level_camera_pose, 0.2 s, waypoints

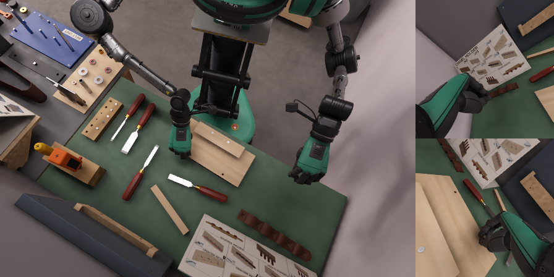R -47 876 261, 0 100 0, -3 0 -100, 0, tips 15 41 125, 24 54 125, 6 54 125, -10 40 64, -22 40 57. L 278 707 139, -8 97 -24, 32 26 91, 0, tips 13 -49 121, 22 -49 125, 3 -49 124, -13 -51 122, -28 -53 110. Base. Camera 1732, 3 94 33, 100 -4 0
R488719315500600500497500400000t500500500i500500500m500500500r500500500l500500500 L569677285492597476532526591000t500500500i500500500m500500500r500500500l500500500 B500500500

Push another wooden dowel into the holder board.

Rt500498499i500502499m501503500 Lt507470480i497521488m502510494r500499500
